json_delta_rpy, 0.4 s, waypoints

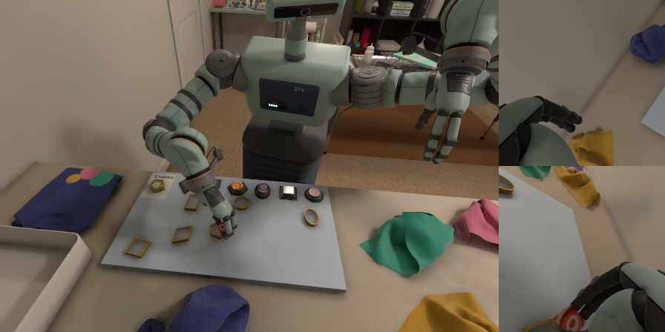R 600 -57 60, 1 1 -100, 54 84 1, 22, tips 13 21 104, 17 56 105, 3 56 105. L 480 291 306, 0 0 -100, -100 0 0, 81, tips 13 10 103, 18 -89 104, 3 -90 105. Base. Camera 925 90 560, -73 -20 -66, -28 96 2

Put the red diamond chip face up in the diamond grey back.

{"right": {"position": {"x": -103.7, "y": -127.5, "z": -0.6}, "rotation": {"roll": -0.2, "pitch": 0.6, "yaw": 6.2}, "grip": 0.09, "thumb": {"thumb_x": 0.5, "thumb_y": 5.0, "thumb_z": -0.9}, "index": {"index_x": 0.0, "index_y": -2.5, "index_z": -0.5}, "middle": {"middle_x": -0.1, "middle_y": -0.9, "middle_z": -0.8}}, "left": {"position": {"x": 0.0, "y": -0.2, "z": 0.0}}, "base": {"forward": -0.1, "left": 0.1, "turn_left": 0.0}}
